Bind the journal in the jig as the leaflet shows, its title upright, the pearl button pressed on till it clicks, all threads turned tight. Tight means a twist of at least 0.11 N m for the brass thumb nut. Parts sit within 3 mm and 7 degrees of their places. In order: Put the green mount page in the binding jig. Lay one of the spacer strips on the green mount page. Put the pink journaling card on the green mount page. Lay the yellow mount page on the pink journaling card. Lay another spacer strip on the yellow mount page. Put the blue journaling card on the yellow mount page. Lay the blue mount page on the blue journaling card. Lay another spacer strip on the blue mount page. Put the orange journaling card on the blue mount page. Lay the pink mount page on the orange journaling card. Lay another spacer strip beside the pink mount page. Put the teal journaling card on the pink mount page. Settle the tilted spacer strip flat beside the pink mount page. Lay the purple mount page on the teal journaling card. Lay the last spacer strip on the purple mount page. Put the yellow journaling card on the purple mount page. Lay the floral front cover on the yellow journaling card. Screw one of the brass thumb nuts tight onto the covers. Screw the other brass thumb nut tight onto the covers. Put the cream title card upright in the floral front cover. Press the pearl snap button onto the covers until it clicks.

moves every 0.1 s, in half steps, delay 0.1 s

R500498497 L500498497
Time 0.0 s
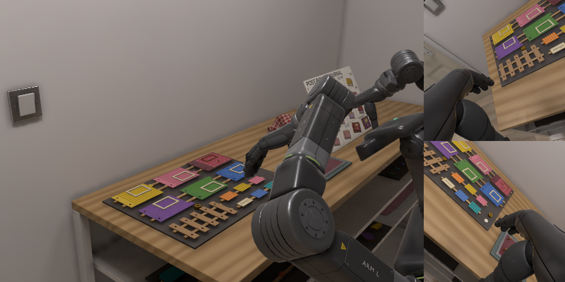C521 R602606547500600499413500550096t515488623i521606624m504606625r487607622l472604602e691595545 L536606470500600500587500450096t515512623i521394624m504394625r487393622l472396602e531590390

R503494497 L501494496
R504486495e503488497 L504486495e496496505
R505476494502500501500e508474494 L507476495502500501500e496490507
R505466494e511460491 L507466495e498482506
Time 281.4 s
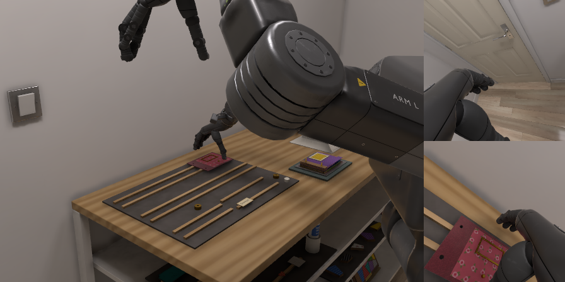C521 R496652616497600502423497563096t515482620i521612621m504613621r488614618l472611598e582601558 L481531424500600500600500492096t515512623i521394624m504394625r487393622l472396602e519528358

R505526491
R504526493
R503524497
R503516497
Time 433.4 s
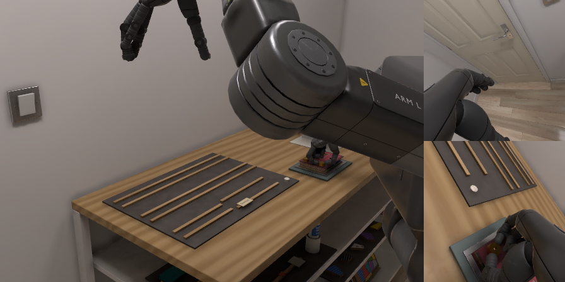C521 R592655597500600500401500515010t519530606i518564608m507544570r490541562l478541556e655606530 L482531424500600500600500492096t515512623i521394624m504394625r487393622l472396602e519528358

Rt490500500i508499500
Rt488502500i512496500
Rt490503500i508495500
Rt496505500i503495499
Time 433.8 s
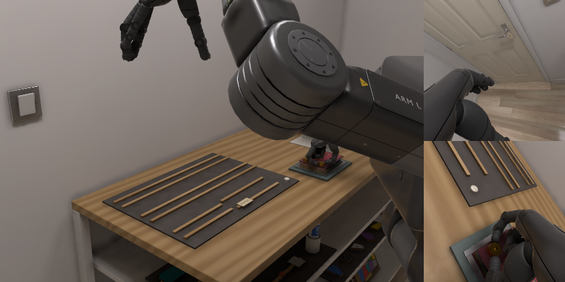C521 R592655597500600500401500515008t507531606i529562608m507544570r490541562l478541556e655606530 L482531424500600500600500492096t515512623i521394624m504394625r487393622l472396602e519528358

Rt502507499i498494498
Rt505508499i496492498
Rt506505499i496494498
hold
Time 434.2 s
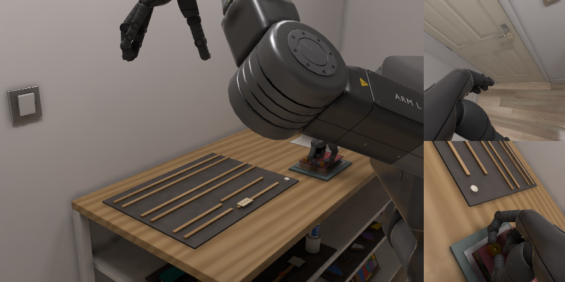C521 R592654597500600500401500515001t507535606i528558608m507544570r490541562l478541556e655606530 L482531424500600500600500492096t515512623i521394624m504394625r487393622l472396602e519528358

Rt506504498i496496497
Rt506503498i495496498
Rt507504497i494496497
Rt508504497
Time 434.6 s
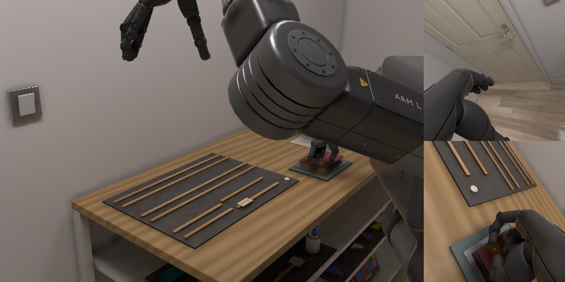C521 R592654597500600500401500515003t510534607i525560609m507544570r490541562l478541556e655606530 L482531424500600500600500492096t515512623i521394624m504394625r487393622l472396602e519528358

Rt507504497i495494497
Rt507504498
Rt506505497i498493497
Rt503499499i499499499
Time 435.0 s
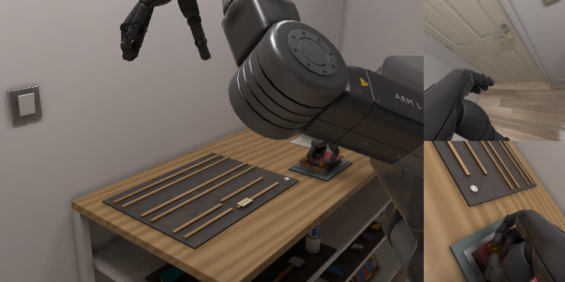C521 R592654597500600500401500515006t517532607i518562609m507544570r490541562l478541556e655606530 L482531424500600500600500492096t515512623i521394624m504394625r487393622l472396602e519528358

Rt502498499i499503499
Rt501497499i499504499
Rt498498500i502503500
Rt493499500i507500500
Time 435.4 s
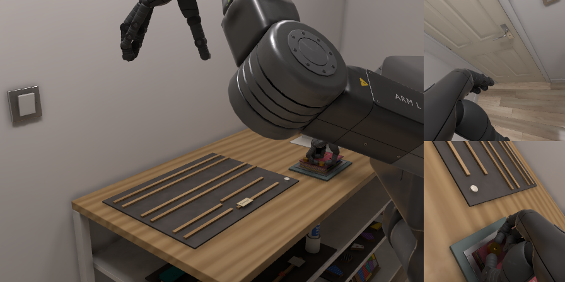C521 R592655597500600500401500515011t519529606i518566608m507544570r490541562l478541556e655606530 L482531424500600500600500492096t515512623i521394624m504394625r487393622l472396602e519528358

Rt489501500i511497500
Rt488503500i510495500
R498498499t493504500i505495500
Rt500506500i500494499
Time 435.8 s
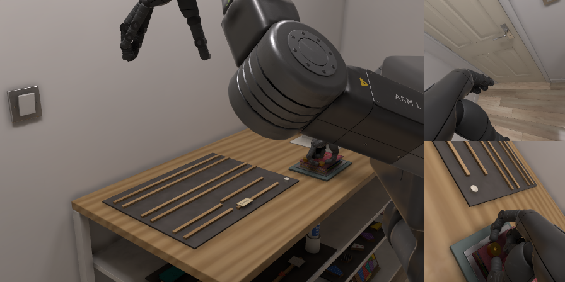C521 R592655597500600500401500515008t506531606i529562608m507544570r490541562l478541556e655606530 L482531424500600500600500492096t515512623i521394624m504394625r487393622l472396602e519528358

Rt505508499i496493498
Rt505507499i495493498
Rt505504499i496495498
Rt505504498
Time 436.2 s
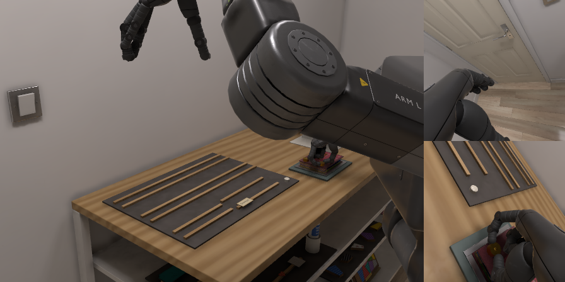C521 R592654597500600500401500515001t507535607i528558609m507544570r490541562l478541556e655606530 L482531424500600500600500492096t515512623i521394624m504394625r487393622l472396602e519528358

Rt506503498i495496497
Rt507503498
Rt508504498i495496497
Rt507504497i495495497
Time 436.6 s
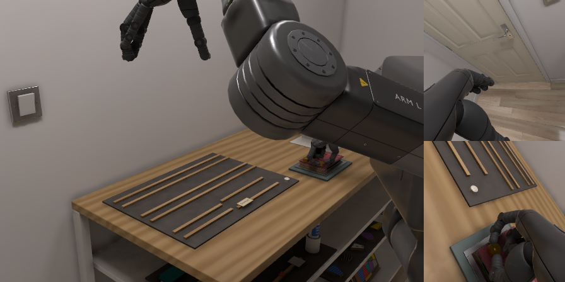C521 R592654597500600500401500515004t512533607i524561609m507544570r490541562l478541556e655606530 L482531424500600500600500492096t515512623i521394624m504394625r487393622l472396602e519528358

Rt507504497
Rt506505497i497493497
Rt505505497i499493497
Rt502498499i499501499
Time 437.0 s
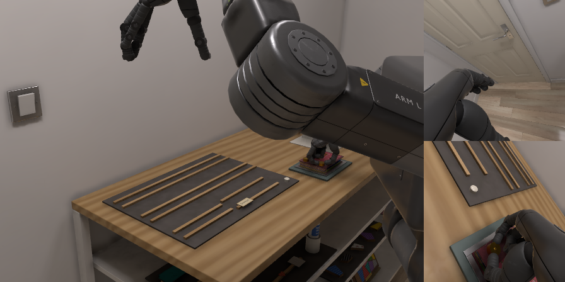C521 R592655597500600500401500515006t518532607i518562609m507544570r490541562l478541556e655606530 L482531424500600500600500492096t515512623i521394624m504394625r487393622l472396602e519528358

Rt502497499i500504499
Rt500497499
Rt495499500i504502500
Rt489501500i509499500
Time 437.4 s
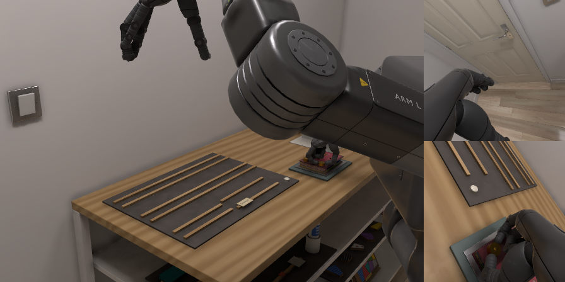C521 R592655597500600500401500515011t519529606i518566608m507544570r490541562l478541556e655606530 L482531424500600500600500492096t515512623i521394624m504394625r487393622l472396602e519528358

Rt487503500i511496500
Rt491503500i508495500
Rt498505500i502494499
Rt503507499i497493498
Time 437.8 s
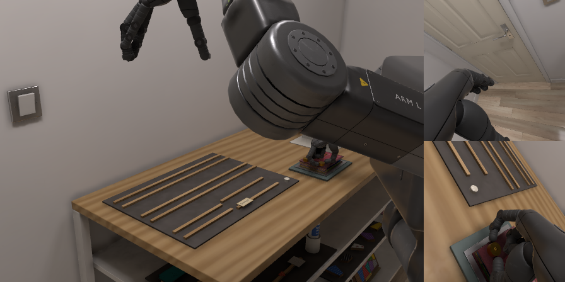C521 R592655597500600500401500515006t505532606i530562608m507544570r490541562l478541556e655606530 L482531424500600500600500492096t515512623i521394624m504394625r487393622l472396602e519528358

Rt505508499i495492498
Rt505505499
Rt505504499i496495498
Rt506504498
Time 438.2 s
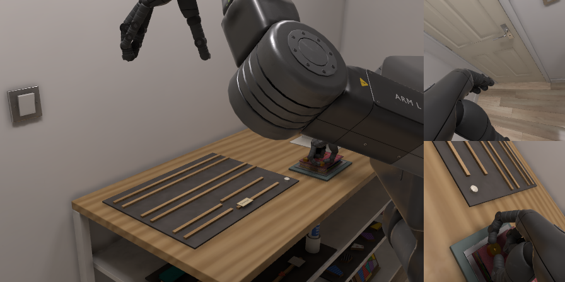C521 R592654597500600500401500515001t508535607i527558609m507544570r490541562l478541556e655606530 L482531424500600500600500492096t515512623i521394624m504394625r487393622l472396602e519528358

Rt507503498i496496497
Rt507504497i495496497
Rt508504497i495496497
Rt508504497i495494497
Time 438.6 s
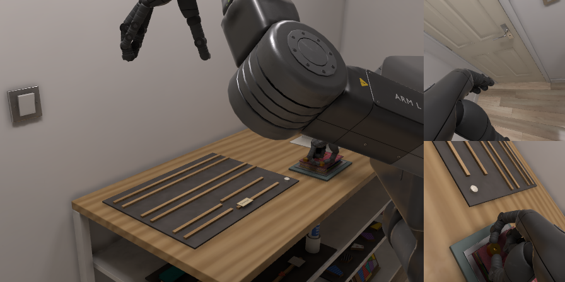C521 R592654597500600500401500515005t513533607i522562609m507544570r490541562l478541556e655606530 L482531424500600500600500492096t515512623i521394624m504394625r487393622l472396602e519528358

hold
Rt505505497i498493497
Rt503498499i499500499
Rt502497499i499503499
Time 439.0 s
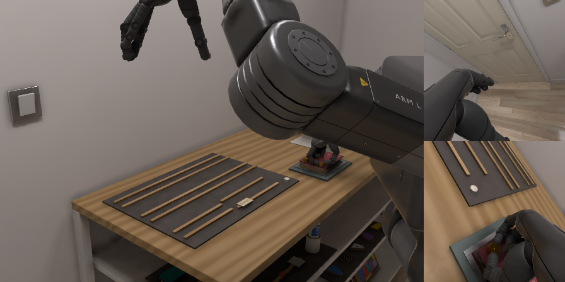C521 R592654597500600500401500515006t518532607i518562609m507544570r490541562l478541556e655606530 L482531424500600500600500492096t515512623i521394624m504394625r487393622l472396602e519528358

Ri499504499
Rt497498500i502502500
Rt492500500i508500500
Rt488502500i511497500
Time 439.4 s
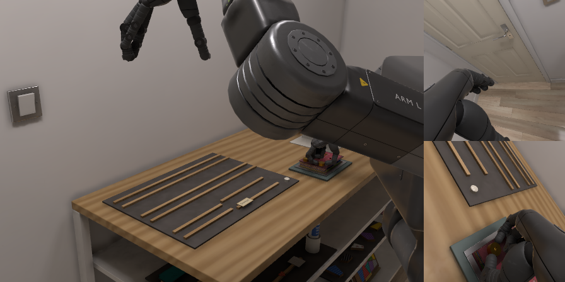C521 R592655597500600500401500515011t516529606i521566608m507544570r490541562l478541556e655606530 L482531424500600500600500492096t515512623i521394624m504394625r487393622l472396602e519528358

Rt489503500i510496500
Rt494504500i504495499
Rt501506500i499493499
Rt505508499i496492498
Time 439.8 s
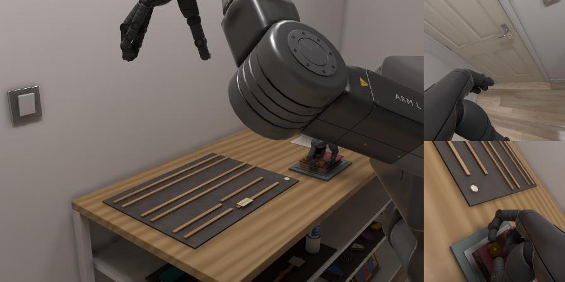C521 R592655597500600500401500515005t506533606i530561608m507544570r490541562l478541556e655606530 L482531424500600500600500492096t515512623i521394624m504394625r487393622l472396602e519528358

Rt506506499i496493498
Ri496495498
Rt505504498
Rt506503498i495496498
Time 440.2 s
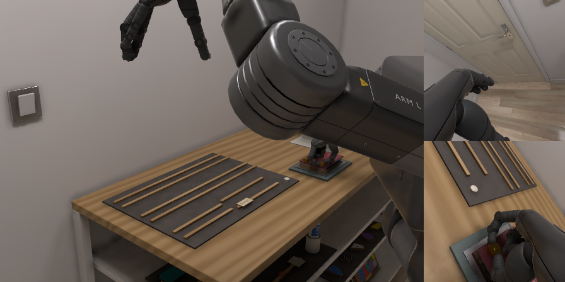C521 R592654597500600500401500515001t508535607i528558608m507544570r490541562l478541556e655606530 L482531424500600500600500492096t515512623i521394624m504394625r487393622l472396602e519528358

Rt507503497i494496497
Rt508504497i494496497
Rt508504497i495495497
Rt507504497
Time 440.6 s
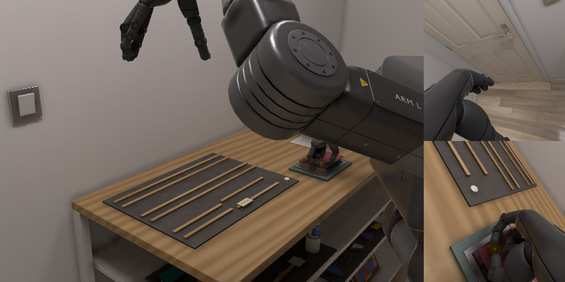C521 R592654597500600500401500515005t515533607i521562609m507544570r490541562l478541556e655606530 L482531424500600500600500492096t515512623i521394624m504394625r487393622l472396602e519528358

Ri498493497
Rt503499499i499499499
Rt502498499i499502499
Rt502497499i500504499
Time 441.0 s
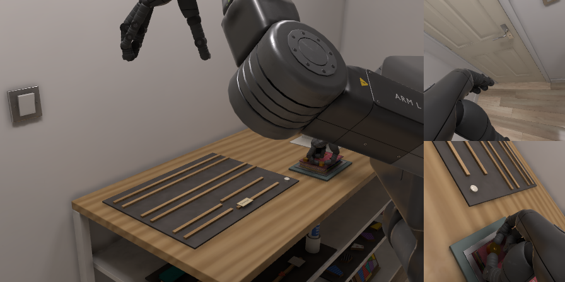C521 R592655597500600500401500515007t518531607i518563609m507544570r490541562l478541556e655606530 L482531424500600500600500492096t515512623i521394624m504394625r487393622l472396602e519528358

Rt499498500i501503500
Rt494499500i506501500
Rt489501500i510498500
Rt488502500i511495500
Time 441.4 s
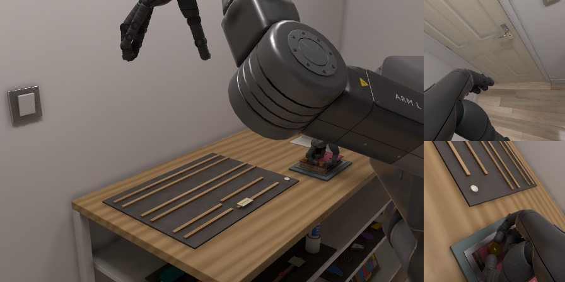C521 R592655597500600500401500515011t515529606i522566608m507544570r490541562l478541556e655606530 L482531424500600500600500492096t515512623i521394624m504394625r487393622l472396602e519528358

Rt492503500i506495500
Rt498505500i500494499
Rt504508499i496493498
Rt505508499i495492498
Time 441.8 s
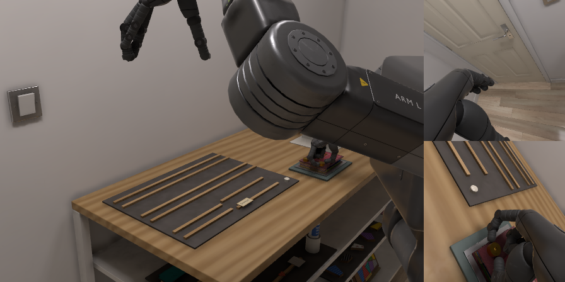C521 R592655597500600500401500515002t507535606i528558608m507544570r490541562l478541556e655606530 L482531424500600500600500492096t515512623i521394624m504394625r487393622l472396602e519528358

Rt505505499i496495498
hold
Rt506503498i496496497
Rt507503498i495496497
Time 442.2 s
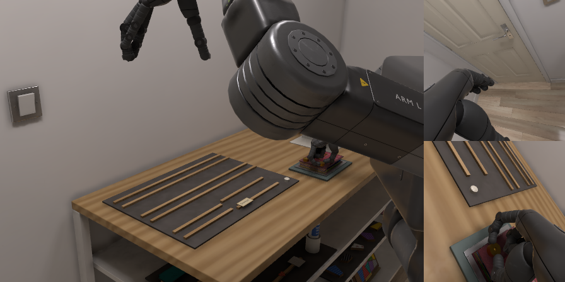C521 R592654597500600500401500515002t509534607i527559609m507544570r490541562l478541556e655606530 L482531424500600500600500492096t515512623i521394624m504394625r487393622l472396602e519528358

Rt508503498i495496497
Rt508504497i495495497
Rt507504497i496494497
Rt506505497i497493497
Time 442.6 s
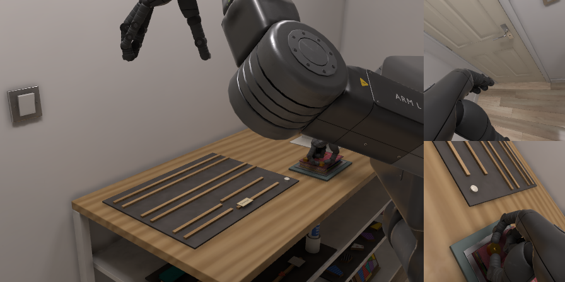C521 R592654597500600500401500515005t515533607i521562609m507544570r490541562l478541556e655606530 L482531424500600500600500492096t515512623i521394624m504394625r487393622l472396602e519528358

Ri499493497
Rt502498499i499500499
Rt502497499i499504499
Rt501497499
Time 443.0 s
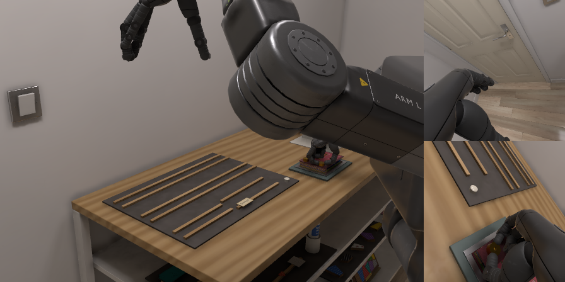C521 R592655597500600500401500515008t518531606i518563609m507544570r490541562l478541556e655606530 L482531424500600500600500492096t515512623i521394624m504394625r487393622l472396602e519528358

Rt496499500i503502500
Rt491500500i509499500
R498498499t488502501i512496500
Rt490503501i508495500
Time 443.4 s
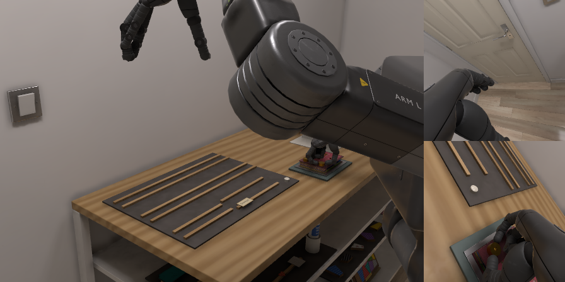C521 R592655597500600500401500515011t513529606i524565608m507544570r490541562l478541556e655606530 L482531424500600500600500492096t515512623i521394624m504394625r487393622l472396602e519528358

Rt496505500i503495499
Rt502507499i498493499
Rt505508498i496492498
Rt506505499i496494498
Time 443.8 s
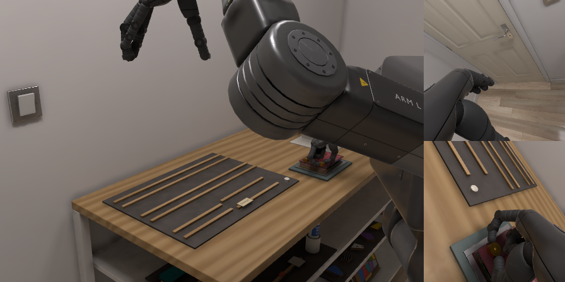C521 R592655597500600500401500515001t507535606i528558608m507544570r490541562l478541556e655606530 L482531424500600500600500492096t515512623i521394624m504394625r487393622l472396602e519528358

Ri496495498
Ri495496497
Rt506504498i495496497
Rt507504497i495496497
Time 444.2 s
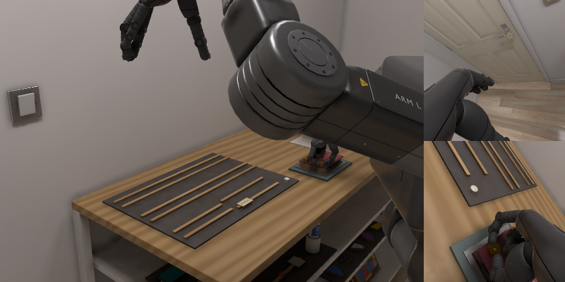C521 R592655597500600500401500515003t509534607i526559609m507544570r490541562l478541556e655606530 L482531424500600500600500492096t515512623i521394624m504394625r487393622l472396602e519528358

Rt507504497i495495497
Rt507504497i495494497
Rt507504497
Rt506505497i499493497
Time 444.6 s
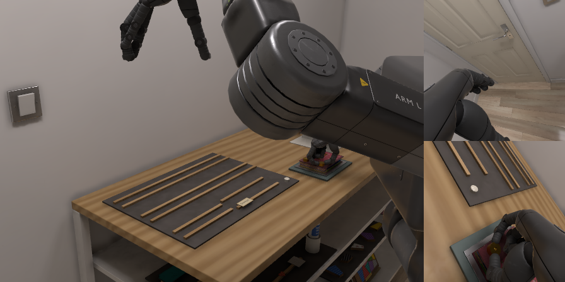C521 R592655597500600500401500515006t515533607i519562609m507544570r490541562l478541556e655606530 L482531424500600500600500492096t515512623i521394624m504394625r487393622l472396602e519528358

Rt503499499i499500499
Rt502498499i499503499
Rt501497499i499504499
Rt498498500i502503500
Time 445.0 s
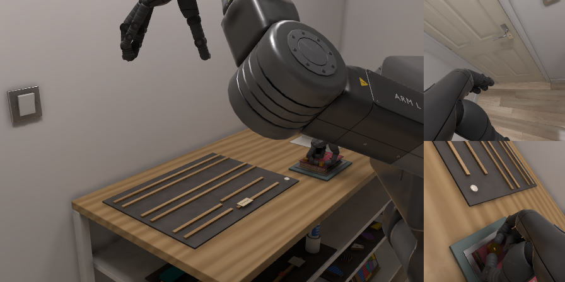C521 R592655597500600500401500515009t519530606i517564608m507544570r490541562l478541556e655606530 L482531424500600500600500492096t515512623i521394624m504394625r487393622l472396602e519528358

Rt493499500i507500500
Rt488502500i510497500
Rt488503500i510495500
Rt493504500i505495500
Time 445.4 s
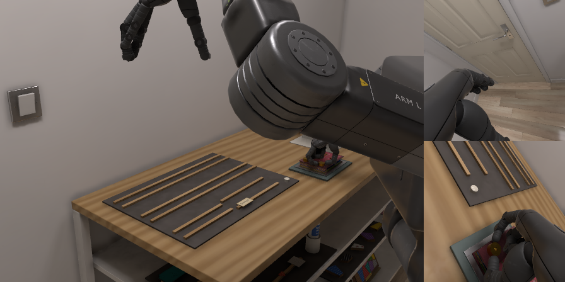C521 R592655597500600500401500515009t510530606i526564608m507544570r490541562l478541556e655606530 L482531424500600500600500492096t515512623i521394624m504394625r487393622l472396602e519528358

Rt500505500i500494499
Rt505507499i496492498
Rt505507498i495493497
Rt505505499i496495498
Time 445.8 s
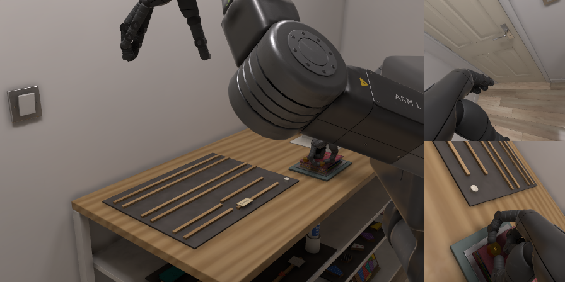C521 R592655597500600500401500515001t508535606i528558608m507544570r490541562l478541556e655606530 L482531424500600500600500492096t515512623i521394624m504394625r487393622l472396602e519528358

Rt505504498
Rt506504498i496496497
Rt507503498i495496497
Rt508504498i495496497
